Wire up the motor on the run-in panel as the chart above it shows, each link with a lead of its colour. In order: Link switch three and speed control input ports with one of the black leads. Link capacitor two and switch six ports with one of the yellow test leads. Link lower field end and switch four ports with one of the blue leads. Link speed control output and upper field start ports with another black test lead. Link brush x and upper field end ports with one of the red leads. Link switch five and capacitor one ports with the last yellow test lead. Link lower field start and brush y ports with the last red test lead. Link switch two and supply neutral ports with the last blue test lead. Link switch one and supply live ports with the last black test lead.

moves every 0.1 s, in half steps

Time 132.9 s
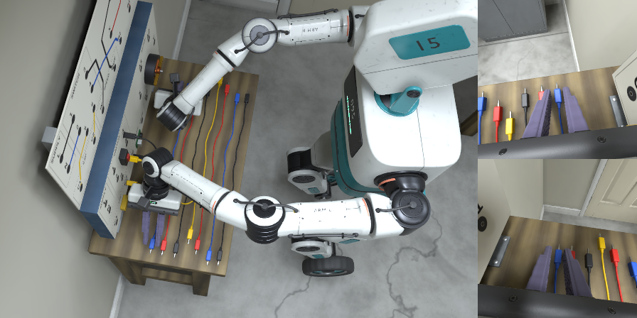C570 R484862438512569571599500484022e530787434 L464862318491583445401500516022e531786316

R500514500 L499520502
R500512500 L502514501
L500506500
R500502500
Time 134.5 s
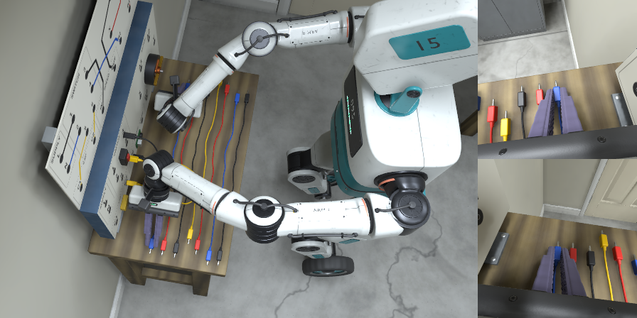C570 R484865438512569571599500484012e530788433 L464865318491583445401500517012e531788317

hold
hold
hold
R501494498 L500496500
R500488496 L501488498
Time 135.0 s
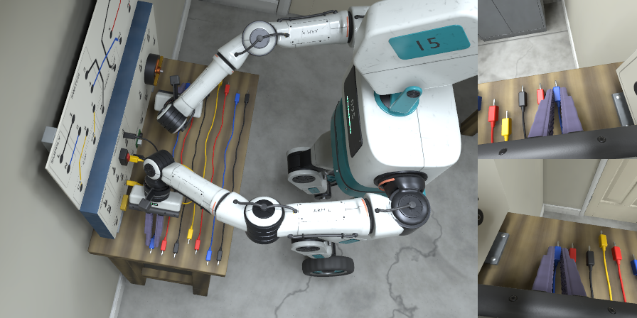C570 R484864438512569571599500484012e530788434 L465865318491583445401500517012e531787316

R503476499500498500500 L498476499502502501500
R508468498500496500500 L496470500503504502500
R521466491500490500500 L494474499509508505500
R536468482500482500500 L491482499513516510500
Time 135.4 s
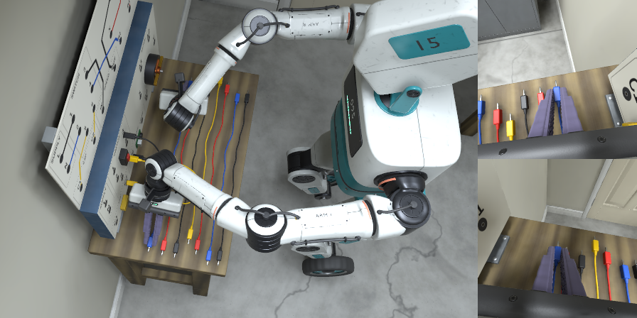C570 R487857436506569572600500491012e529782438 L463859318485585450403496522012e532783311

R549470475500474500500 L488488500516522512500
R557472473500470500500 L490492501520524514500
R557472473501468498500 L500490500521526515500
R552474475501468498500e506450506 L516484500523526516500
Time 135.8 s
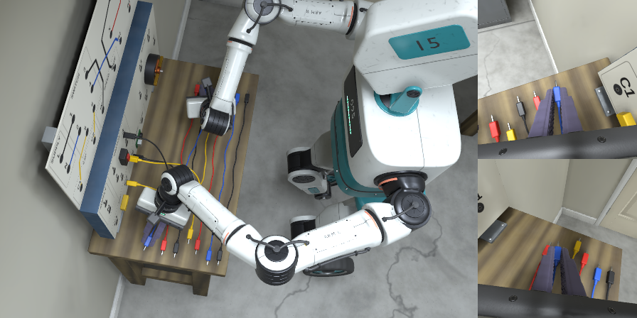C570 R499851430488569571599501515012e530772446 L463857318467589467410481538012e536778293

R544476479501468498500e508442498 L540476503523526516500
R539478481501466498500e509452501 L562466504521526515500
R535480483499464497500 L575462506521528515500
R534480485501464498500 L579462507522528513500
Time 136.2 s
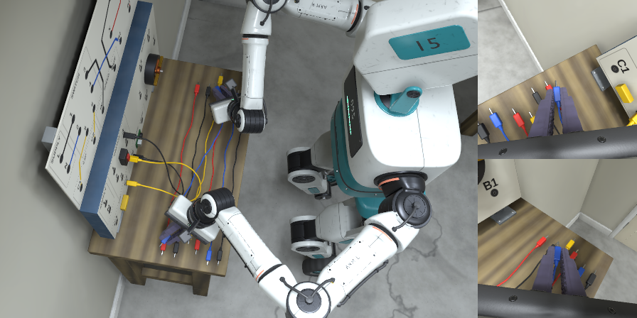C570 R508846427470569565591500542012e532761446 L477849319451587491423462551012e551775269

R532480484500466500500 L580462505521526512500
R530480485500466500500 L578462506520526514500
R517482487501464498500 L562460513521528515500
R500486488501466498500 L541458521522528513500
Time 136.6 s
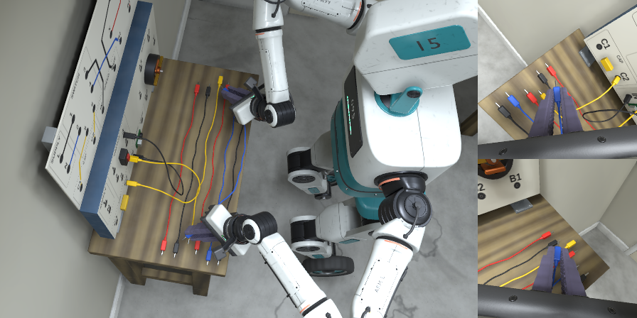C570 R513842423453569555576500565012e534755448 L492840321442580516439445558012e573776252

R471492490500468500500 L506458538522526513500
R444496493500468500500 L473454554521526515500
R429500496500468500500e506500541 L454452563521526515500
R422500494500468500500e507504543 L446452566521526515500
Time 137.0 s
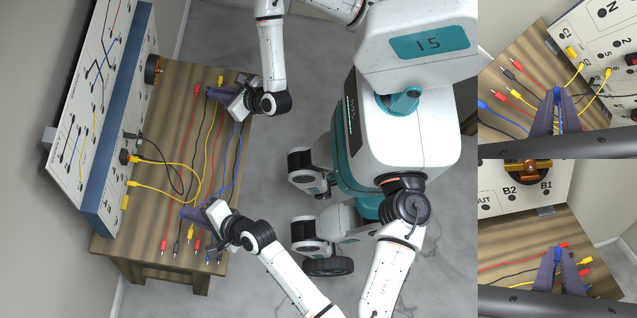C570 R500841422441569542558500581012e535753455 L485829333440569540458430557012e577776250

R419500492500468500500 L445450563520526517500
R419500492499468502500 L445450563522526518500
R426500492499470502500 L447456567522526518500e458500524
R432500493500472500500 L449466572520528517500e450510531
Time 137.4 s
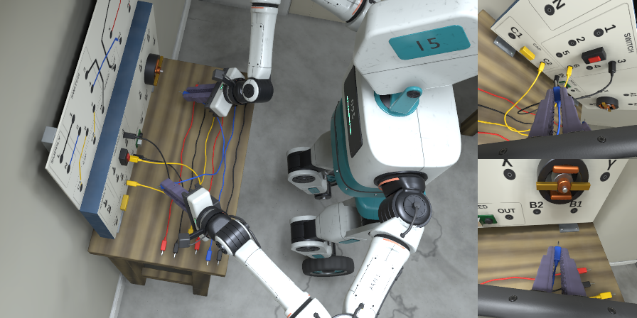C570 R483841420433569527537500593012e537753463 L473819348443553562479417552012e569776254

R440500488500476500500 L453478572520528517500e450538534
R447500483499478502500 L457488570521526515500
R453500482499480502500 L461492567521524515500
R458500485500482500500 L466492563519522516500
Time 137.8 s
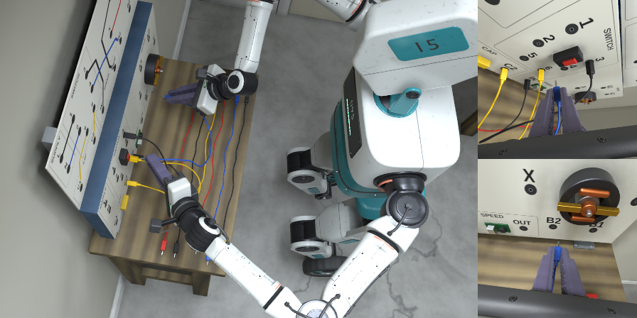C570 R473841417429569517523500597012e538755467 L465817361451538578495409541012e557788263

R469502489500486500500 L474496549515518514500
R480502491500492500500 L484498532511512509500
R491500495500496500500 L494498515
hold
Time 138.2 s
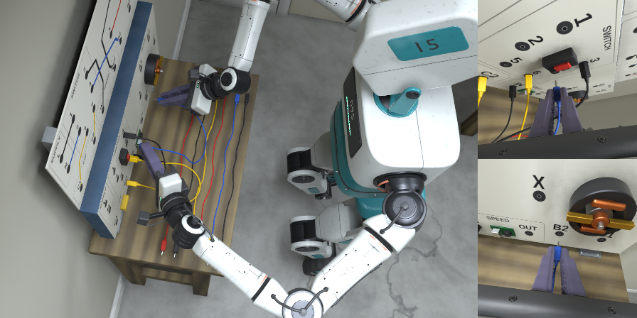C570 R468841415429569512516499599012e538756467 L461816369456528585505406533012e553798270

hold
R500500500
hold
hold
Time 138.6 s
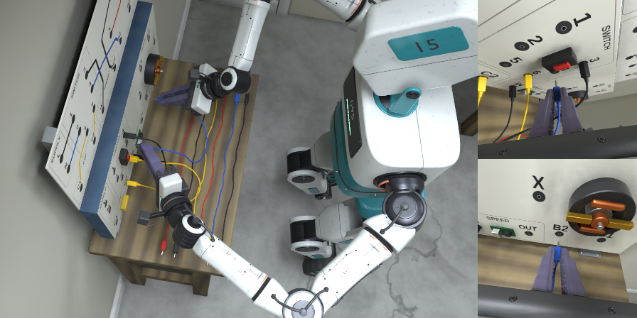C570 R468841415429569512516500599012e538756467 L461816369456528585505406534012e553798270

R490500501 L490500501
R479500504 L479500504
R477500503e495516509 L478502506
R482500503499498502500e496520514 L480500502
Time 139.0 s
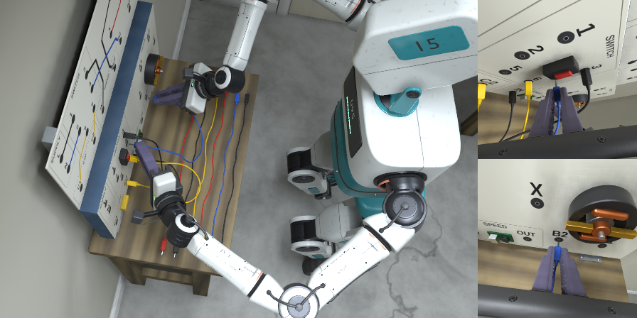C570 R464841416429569512516500599012e537757468 L457816370457528585505406534012e550798272

R482500503e498514508 L482500503
R480500502 L480500502
R475500504 L477502503499498502500
R475502504501500503500 L475502504501496503500
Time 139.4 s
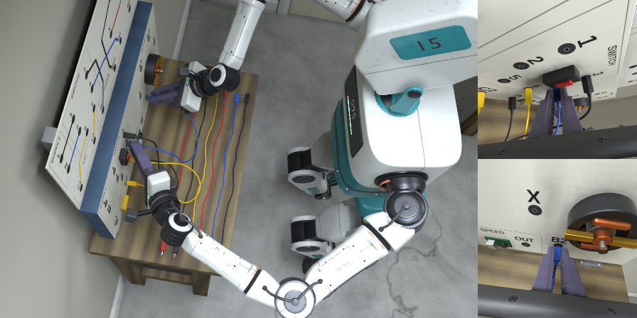C570 R461841416428569511516500599012e537759468 L454816370457528585506406534012e548798276

R469502505500500504500 L469502505
R465502505500500504500 L462502506502494501500
R466502506 L466502506
R466502506
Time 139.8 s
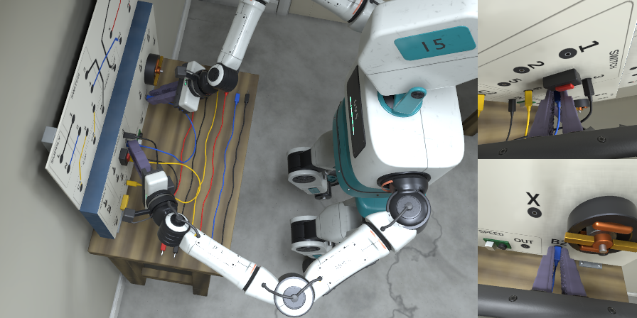C570 R460841416429569512516499599012e537760468 L453816371457528586506406534012e547799278

L467502504501492503500
hold
R469502505 L469502505
R479502504 L480502502
R492502502500500504500 L493502500502494501500
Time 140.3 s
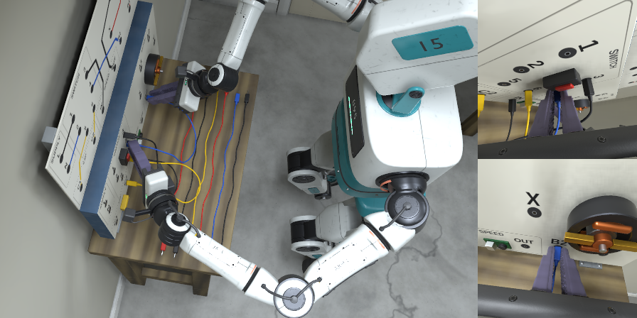C570 R460841416428569511516500599012e537760468 L453816371456528585506406534012e547799277

R500502500499500502500 L500502500
R505500499 L506502497500498500500
R505500499
hold
hold
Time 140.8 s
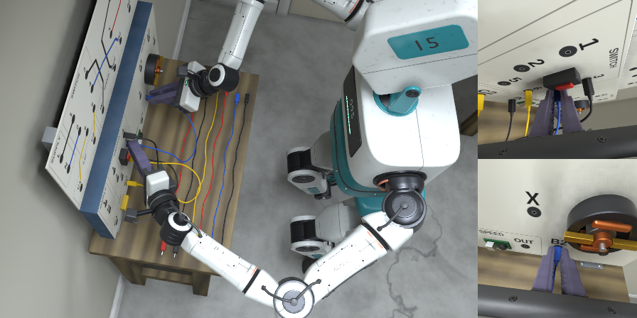C570 R460841416428568511516500599012e537759469 L453816371455528585505406533012e548799276

R502500497501500498510 L502502497498502499510
R499500497501500498508 L499502497498502499508
hold
R501500498 L502502497
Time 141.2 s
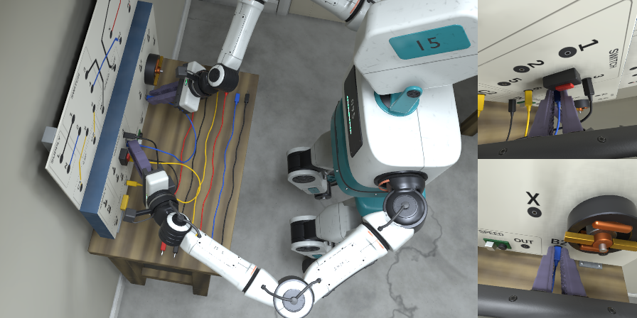C570 R460841416428569512516500599012e537759468 L453816370456528585506406534018e548799276

R504500498 L504500498
R504500500 L505498499
R510496503 L506498497
R516490500 L510496490
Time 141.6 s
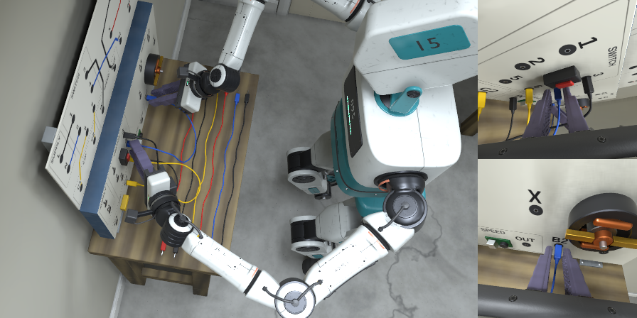C570 R461841416428569511515500599020e537759469 L454816370456528585505406534022e549799275

R523480497500502500500 L517494475500498500500
R532472493500504500500 L521494464499496497500
R537468492500510500500 L525500457494492494500
R537466492498516499500 L524510454487486490500
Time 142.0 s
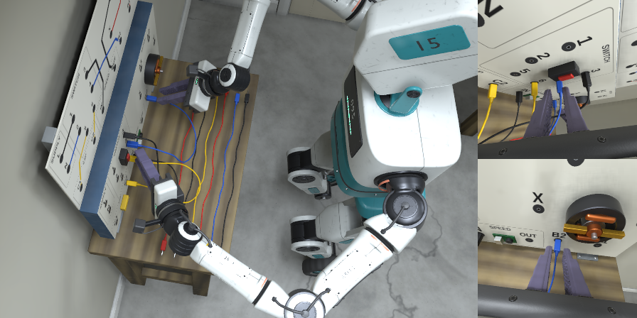C570 R468835415429569514519500598020e538755469 L458815363454531583502407536020e554796268

R536476498498522499500 L528524452482480487500e533434455
R533488507498528499500 L534538453479476485500e533422459
R528498516498530499500e494492474 L538548455478474482500e529426470
R525506521499528497500 L540552456480472483500e522438483
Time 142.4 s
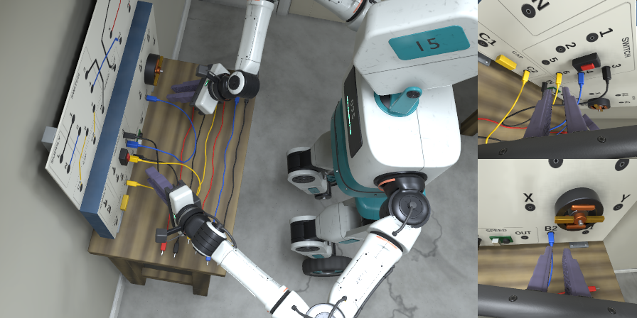C570 R475832415432569524535502594020e538753464 L464821353445546570488413547020e561781259

R526508522499528497500 L541554457480472483500
R526510520498528499500 L541554454478474482500
R524510519498530499500 L532550456478472482500
R520510517497530498500 L525544461478472482500
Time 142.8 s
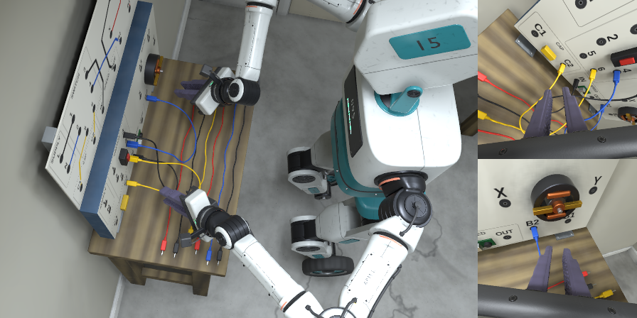C570 R481834421441571539557502582020e536753460 L474834342439565546464426556020e565775257

R516512512497530498500 L518538464480472483500
R514512508499530497500 L516534465480472483500
R513512505499530497500 L513532466478474482500
R513512505498532499500 L513530466477474484500e468482528
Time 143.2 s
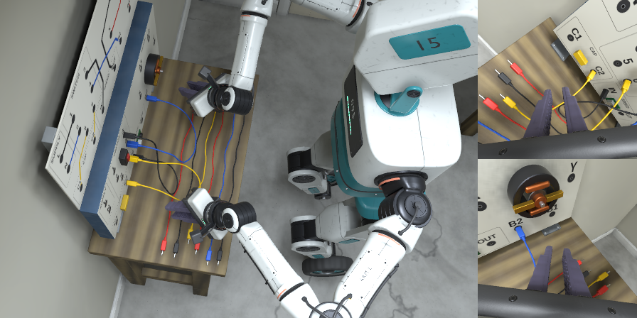C570 R484836423453572551575502566020e534756455 L478842334441578522444441558020e561774260

R510512506498532499500 L511532465477472484500
R511512504498530499500 L510532467480472483500
R511514504498530499500 L512532468480474483500
R510512506498530499500 L513532466478474482500
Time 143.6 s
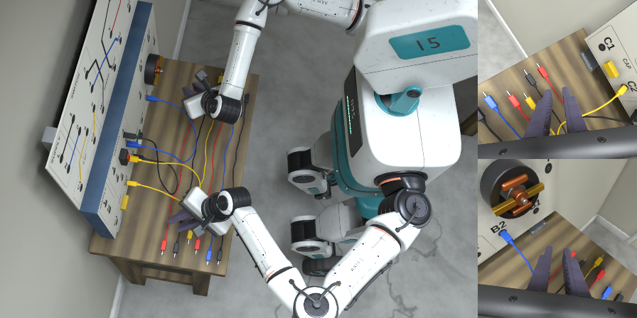C570 R487839424465573558587502549020e532761449 L480848328448585500428456553020e553771267

R512512507497530498500 L513530466477474484500
R513514505497530498500 L512530468479474485500
R516520509498530499500 L508528470480472483500
R519526516498532499500 L503524474480472483500
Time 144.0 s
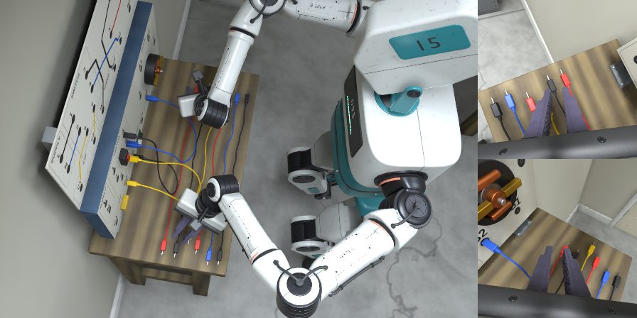C570 R490843425483575564597502524020e531765446 L483856319464589473412476541020e545772277

R524538526498534499500 L498518483479474485500
R530548531498534499500 L494512487477474484500
R533554535497534498500 L492508491479474485500
R531552534497532498500 L490506494482478487500
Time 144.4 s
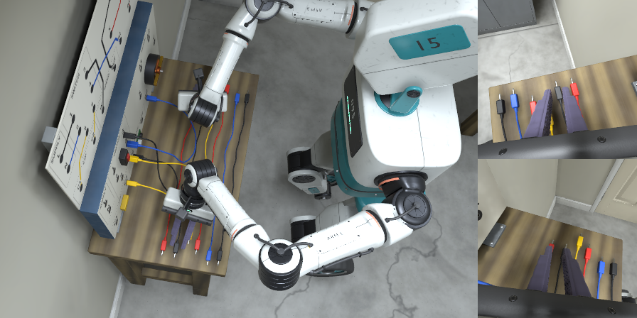C570 R496853432501576565600501497020e530772448 L482859316482586453403493524020e537774292

R523538525498524499500 L493504496485484489500
R514524515500514500500 L495502497491488492500
R509512505500506500500 L498502496
R503504502 L500500500
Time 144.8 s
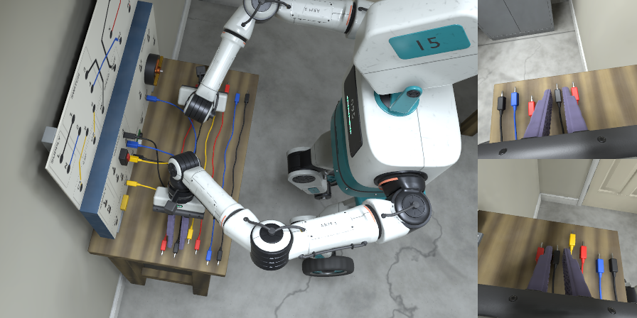C570 R500859436510577564599500485020e530776451 L481859315492583445401501515020e534777301

hold
hold
R498506499 L498508499
R498514499 L498516496499498502500
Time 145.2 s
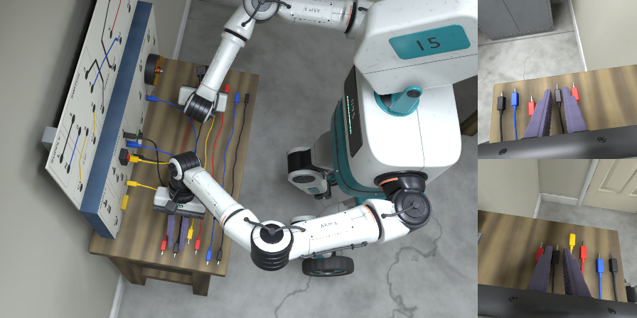C570 R500859436509577564599500485020e530777451 L481860315492583445401500515020e534777300

R500522500 L499522497
R500524500500502500500 L498524499500498500500
R500520500 L498520499
R501514498 L500514500
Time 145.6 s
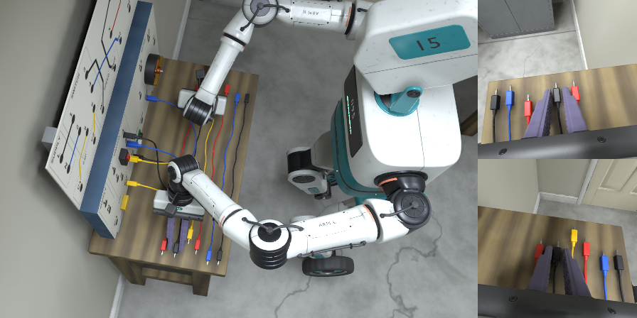C570 R500864436510577564599500484020e530780450 L480865315492583445401500514020e533780302

hold
hold
R499500502500500500480 L500500500500500500480
hold
hold
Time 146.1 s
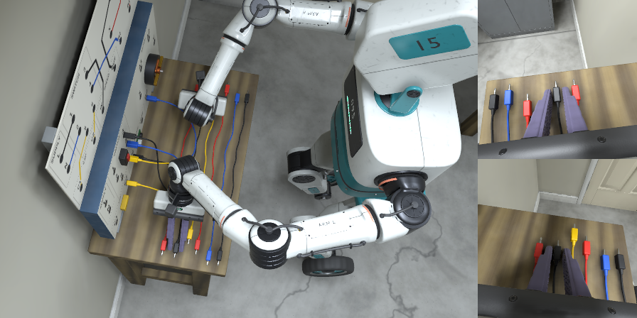C570 R500865436510577564599500484020e530780450 L480865315492583445401500514020e533781302

hold
hold
hold
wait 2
R498494499 L500494500
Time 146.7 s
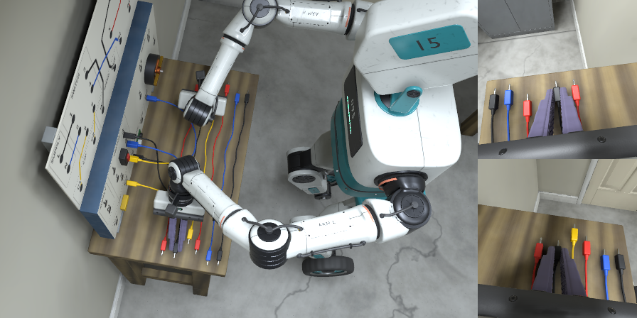C570 R500865436510577564599500484012e530780450 L480865315492583445401500514012e533781302

R500486500 L500486500
R502474497500498500500 L500478500
R506466494500496500500 L502470501500504500500
R517458487500488500500 L507468504502512501500
